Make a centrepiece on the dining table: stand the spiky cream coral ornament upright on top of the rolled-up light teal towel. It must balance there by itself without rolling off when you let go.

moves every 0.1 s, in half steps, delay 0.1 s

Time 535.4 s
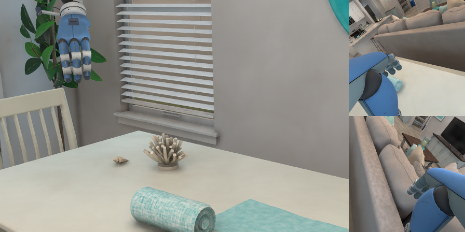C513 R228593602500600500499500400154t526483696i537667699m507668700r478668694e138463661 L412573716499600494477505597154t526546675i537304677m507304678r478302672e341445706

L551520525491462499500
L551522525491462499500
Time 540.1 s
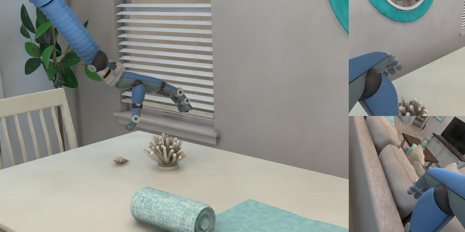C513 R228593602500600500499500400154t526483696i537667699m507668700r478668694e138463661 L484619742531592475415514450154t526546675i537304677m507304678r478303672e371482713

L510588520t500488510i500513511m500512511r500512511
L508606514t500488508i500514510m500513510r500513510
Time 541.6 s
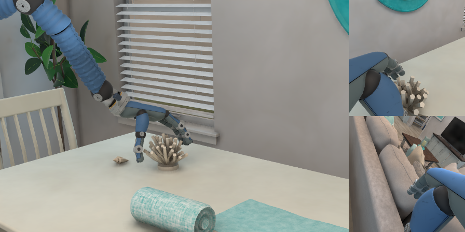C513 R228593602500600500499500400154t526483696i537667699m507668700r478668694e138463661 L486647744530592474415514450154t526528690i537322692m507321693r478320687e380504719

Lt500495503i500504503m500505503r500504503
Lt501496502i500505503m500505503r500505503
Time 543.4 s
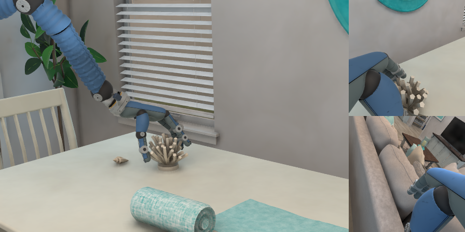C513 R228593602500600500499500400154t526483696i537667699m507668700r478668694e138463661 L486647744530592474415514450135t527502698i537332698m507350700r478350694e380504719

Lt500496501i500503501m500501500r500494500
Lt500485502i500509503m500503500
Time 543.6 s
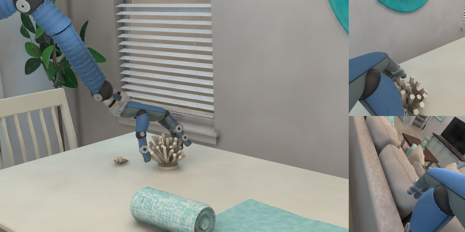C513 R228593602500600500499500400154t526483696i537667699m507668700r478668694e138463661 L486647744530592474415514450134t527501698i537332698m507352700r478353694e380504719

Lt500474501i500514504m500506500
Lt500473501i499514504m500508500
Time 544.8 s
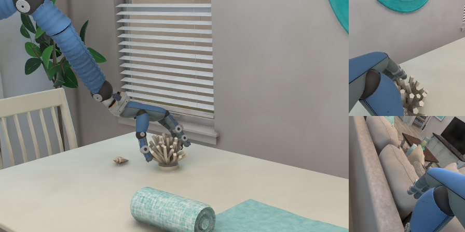C513 R228593602500600500499500400154t526483696i537667699m507668700r478668694e138463661 L486647744530592474415514450125t527494698i538336700m506352699r478348694e380504719

L500426489
L499406475500502500500i498512503m503512500
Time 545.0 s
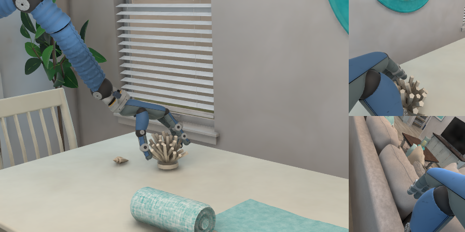C513 R228593602500600500499500400154t526483696i537667699m507668700r478668694e138463661 L486644744530592474415514449123t527493698i538337700m505351699r478348694e379501718

L499396460500504500500
L501394437500508500500
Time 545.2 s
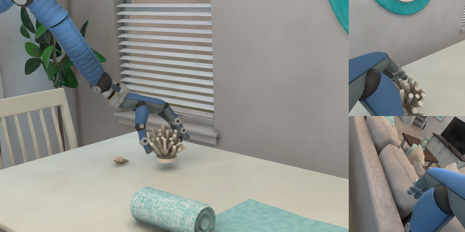C513 R228593602500600500499500400154t526483696i537667699m507668700r478668694e137463661 L486637743530592474415514449122t527493698i539340701m504350700r478348694e377496716

L502400419500512500500t499479501i497509502m504515499
L504414402500516500500
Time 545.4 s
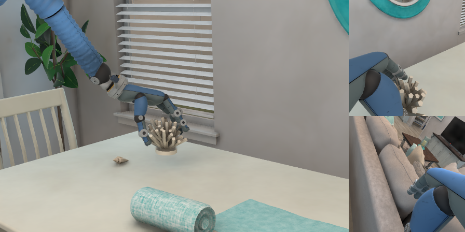C513 R227593602500600500499500400154t526483696i537667699m507668700r478668694e137463661 L486628738530591473414514451123t527492698i539339701m505349700r478348694e374489714

L504426391500518500500e472460472
L504438380500522500500
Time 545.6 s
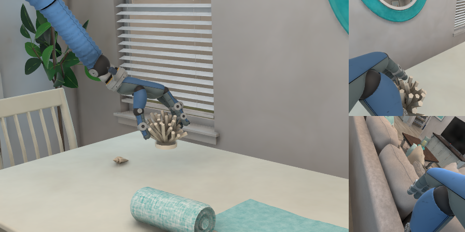C513 R227593602500600500499500400154t526483696i537667699m507668700r478668694e138463661 L486621730529592472412514454123t526493698i539340701m505349700r478348694e371483712

L502448376500522500500
L502458374499522498500
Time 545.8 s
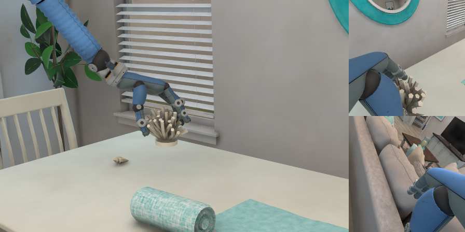C513 R228593602500600500499500400154t526483696i537667699m507668700r478668694e138463661 L486616719527592470410514459123t526493698i539340701m505349700r478348694e368479709

L499466373499522498500
L501470373499524498500i496508502
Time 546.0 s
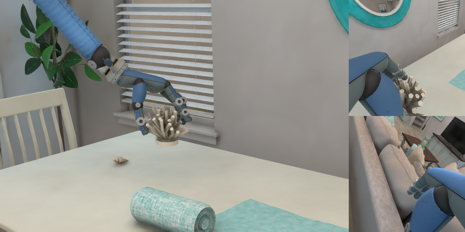C513 R228593602500600500499500400154t526483696i537667699m507668700r478668694e138463661 L486613708525592469407514465123t526493698i539340701m505349700r478348694e366476708

L501474373499524498500
L501480373499524498500
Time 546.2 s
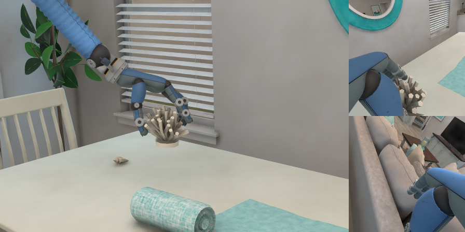C513 R228593602500600500499500400154t526483696i537667699m507668700r478668694e138463661 L486611697523592468405514472123t526493698i539339700m505349700r478348694e365475706

L501484373499524498500
L500488371497524499500
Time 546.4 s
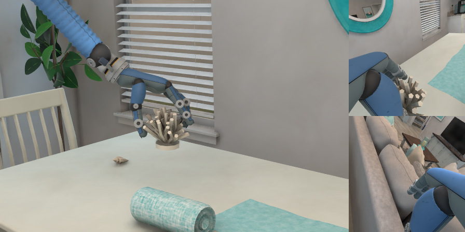C513 R228593602500600500499500400154t526483696i537667699m507668700r478668694e138462661 L487609686521592466403514479124t526493698i538338700m505349700r478348694e365475706

L500490371497524497500
L501494373497524497500
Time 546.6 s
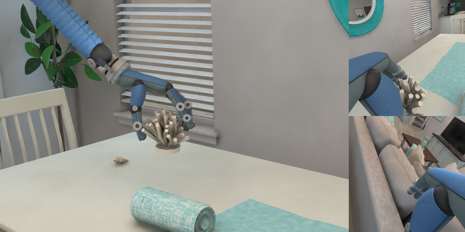C513 R228593602500600500499500400154t526483696i537667699m507668700r478668694e138462661 L487609674518592465402514486124t526493698i538338700m505349700r478348694e365476705

L501496373499522496500t501478500i495510502m505515499
L503498372497520497500
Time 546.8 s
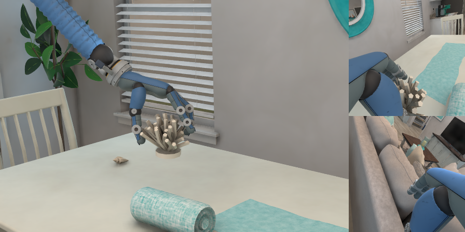C513 R228593602500600500499500400154t526483696i537667699m507668700r478668694e138462661 L487609662516592464401514493124t526493698i538338700m505349700r478348694e366478706

L501500373497520497500
L501504373497518497500
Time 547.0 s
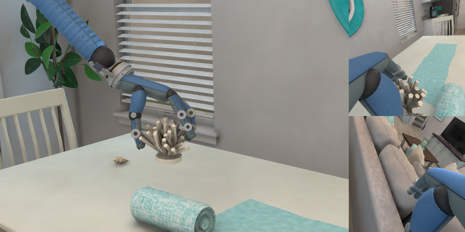C513 R228593602500600500499500400154t526483696i537667699m507668700r478668694e138462661 L487610651514592463401514499122t526492698i538339700m505349700r478348694e367481705

L500506375497518497500
L499508384497514497500
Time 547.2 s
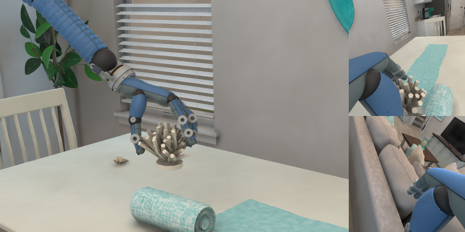C513 R228593602500600500499500400154t526483696i537667699m507668700r478668694e138462661 L487611639511592462401514505122t526492698i538339700m505349700r478348694e369486705

L499508399496512495500
L498506419
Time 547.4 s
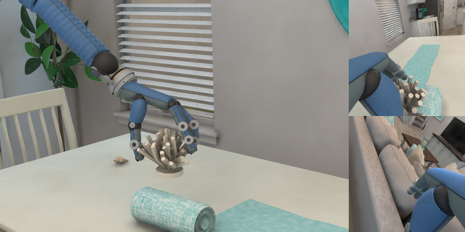C513 R228593602500600500499500400154t526483696i537667699m507668700r478668694e138462661 L487613628509592462401513510122t527492698i538339700m505349700r478348694e371492704

L497506439
L497504456
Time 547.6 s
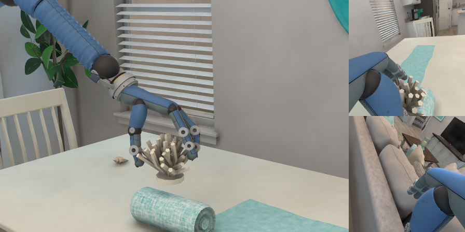C513 R228593602500600500499500400154t526483696i537667699m507668700r478668694e138462661 L487614620508592462402514513122t527492698i538339700m505349700r478348694e372497702

L496500469t500480501i494508502
L496498484
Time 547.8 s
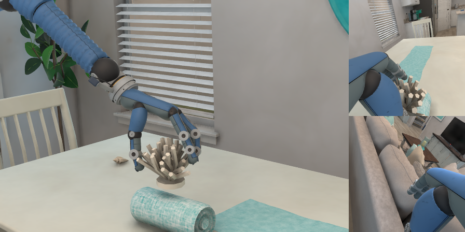C513 R228593602500600500499500400154t526483696i537667699m507668700r478668694e138462661 L487615615509592462402515513122t527492698i538339700m505349700r478348694e371500700

hold
hold
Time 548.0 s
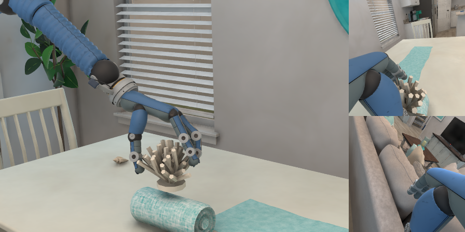C513 R228593602500600500499500400154t526483696i537667699m507668700r478668694e138462661 L487616613509592461402515513124t526493698i538337700m505349700r478348694e371502699

hold
hold
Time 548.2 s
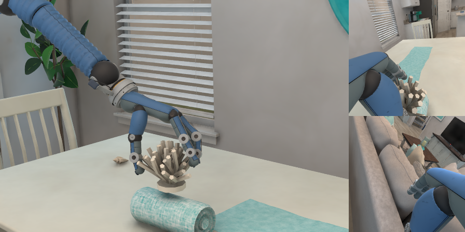C513 R228593602500600500499500400154t526483696i537667699m507668700r478668694e137462661 L488616613509591461402516513124t526493698i538338700m505349700r478348694e371503699

L492502501497500499500
L494514502495500498500
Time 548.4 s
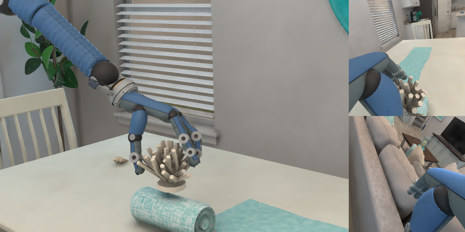C513 R227593602500600500499500400154t526483696i537667699m507668700r478668694e137462661 L488616613510591460402516513124t526493698i538338700m505349700r478348694e371503699

L494522502
L493522505495500498500
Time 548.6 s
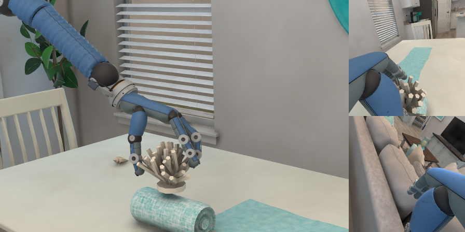C513 R227593602500600500499500400154t526483696i537667699m507668700r478668694e137462661 L487617612510591459402516512124t526493698i538338700m505349700r478348694e371504698

L493514503
L491508504i494509502m506515500
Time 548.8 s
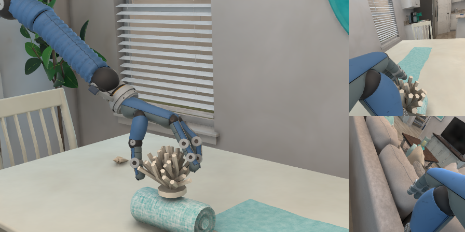C513 R228593602500600500499500400154t526483696i537667699m507668700r478668694e138462661 L488620612510590458402517512124t526493698i538338700m505349700r478348694e371506698

hold
L493496503
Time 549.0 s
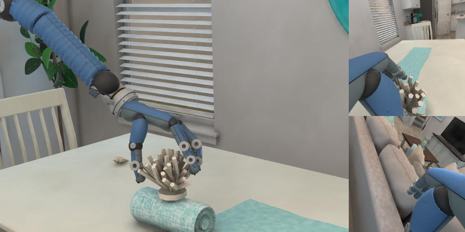C513 R228593602500600500499500400154t526483696i537667699m507668700r478668694e138462661 L488622612510590457402517512124t526493698i538338700m505349700r478348694e371507698

hold
L493494503
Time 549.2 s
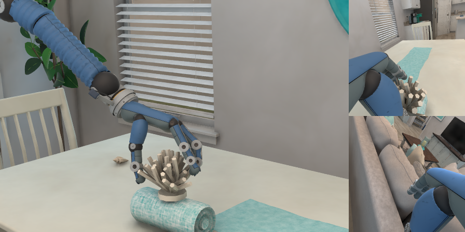C513 R228593602500600500499500400154t526483696i537667699m507668700r478668694e138462661 L488622612510590457402517512124t526493698i538338700m506349700r478348694e371508698

hold
hold
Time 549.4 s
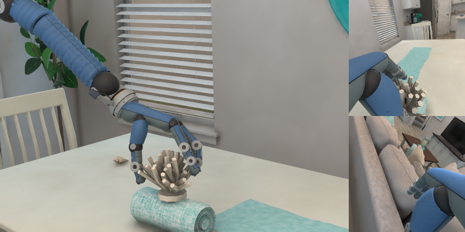C513 R228593602500600500499500400154t526483696i537667699m507668700r478668694e137462661 L488622612510590457402517512124t526493698i538338700m506349700r478348694e371508698

hold
L490494502t500484501i496506502m503511500
Lt500495500i498502500m502504500
Lt500501500i500499500m500499500r500499500
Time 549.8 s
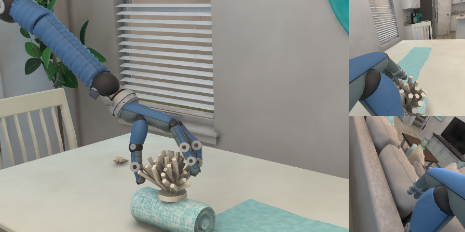C513 R228593602500600500499500400154t526483696i537667699m507668700r478668694e137462661 L488622612510590457402517512124t526493698i538338700m506349700r478348694e371508698

Lt500502500i500497499m500498500r500497500
Lt500503500i500497499m500497500r500496500
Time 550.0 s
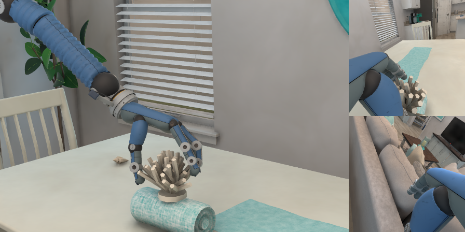C513 R228593602500600500499500400154t526483696i537667699m507668700r478668694e138462661 L488623612510590457402517512127t526495698i538337700m505348700r478347694e371508698

Lt500503500i500496498m500496500r500495500
Lt500519499i500488494m501488500r500489500
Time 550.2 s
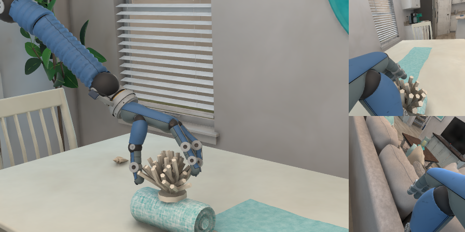C513 R228593602500600500499500400154t526483696i537667699m507668700r478668694e138462661 L488622612510590457402517512131t526497698i538335699m505345700r478344694e371508698

Lt501525496i499481489m502480497r500482497
Lt501520495i499486492m502484496
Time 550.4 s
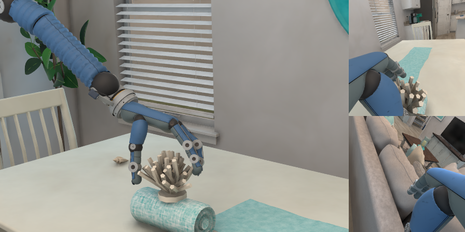C513 R228593602500600500499500400154t526483696i537667699m507668700r478668694e138462661 L488622612511590457402517512152t526510698i538327695m506337700r478336694e371508698

Lt500509496i500496497m501493497
Li500503502
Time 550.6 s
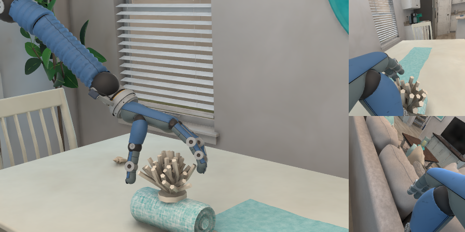C513 R228593602500600500499500400154t526483696i537667699m507668700r478668694e138462661 L488622612511590457402517512154t527522694i537317689m507326697r478326691e371508698

Li500506504
Li500506504
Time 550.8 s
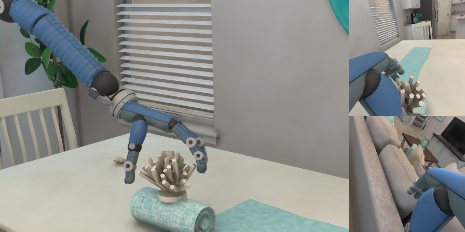C513 R228593602500600500499500400154t526483696i537667699m507668700r478668694e138462661 L488622612511590457402517512154t526523693i537320691m507326697r478326691e371508698

Li500506504
hold
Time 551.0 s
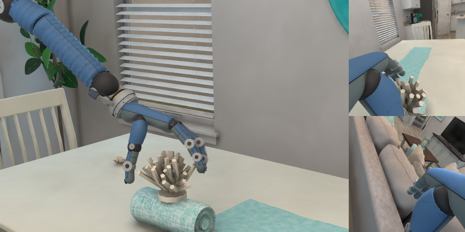C513 R228593602500600500499500400154t526483696i537667699m507668700r478668694e138462661 L488622612511590457402517512154t526523693i537324693m507326697r478326691e371508698

hold
hold
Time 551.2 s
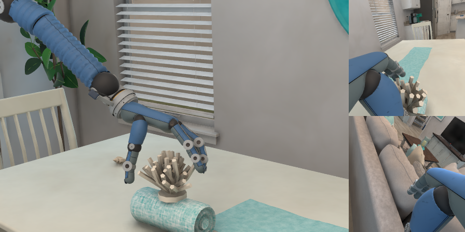C513 R228593602500600500499500400154t526483696i537667699m507668700r478668694e138462661 L488622612511590457402517512154t526523693i537327695m507326697r478326691e371508698

hold
hold
L491492504
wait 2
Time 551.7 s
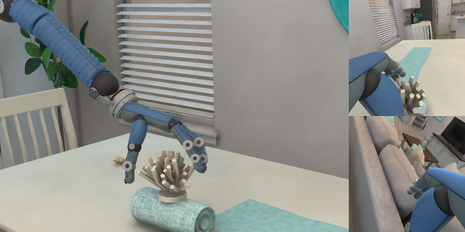C513 R228593602500600500499500400154t526483696i537667699m507668700r478668694e138462661 L488622613511590457402517512154t526523693i537327695m507326697r478326691e371508698

hold
hold
L492490501t500508495i500492494m500492494r500491494
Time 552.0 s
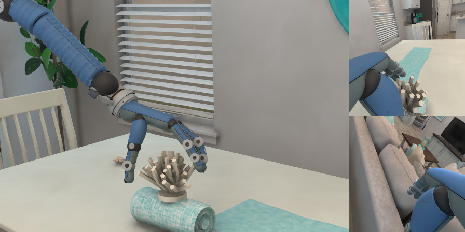C513 R228593602500600500499500400154t526483696i537667699m507668700r478668694e138462661 L487622613511590457402517512154t526523693i537327695m507326697r478326691e371508697

L492484501t507517490i500484489m500485488r500483488
L492472501t501520489i500481485m500480484r500478484
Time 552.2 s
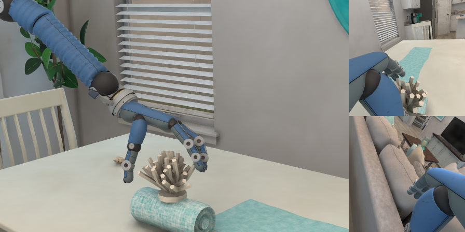C513 R228593602500600500499500400154t526483696i537667699m507668700r478668694e138462661 L487622613511590457402517512154t527528690i537322692m507321693r478320687e371508697

L492462501t499513489m500485487r500488489
L492444501t496506491i500492492m500492493r500494493
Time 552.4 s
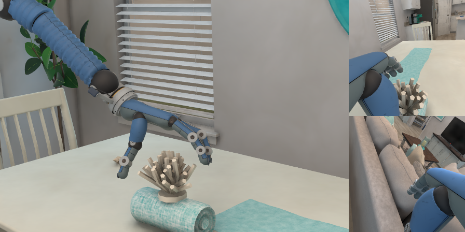C513 R228593602500600500499500400154t526483696i537667699m507668700r478668694e138462661 L488620613511590457402518512154t529543682i537309682m507308682r478305676e371506697

L492428501t498501495
L492408501t501501497
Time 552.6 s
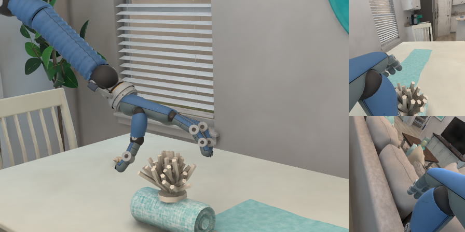C513 R228593602500600500499500400154t526483696i537667699m507668700r478668694e138462661 L488615613511590457402518512154t526546677i537305678m507303678r478303673e371503698

L492394501
L487384505
